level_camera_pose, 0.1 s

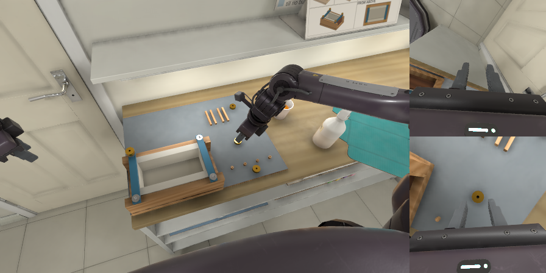R 139 591 434, -20 96 17, 64 0 77, 38. L -476 459 280, -4 99 16, -72 -14 68, 32. Base. Head -16 54. Camera 660, 0 81 59, 100 0 0
R535648359480596517564500577038 L381615320496599516428486568032 B500500500 E500500

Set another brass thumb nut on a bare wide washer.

R535649359
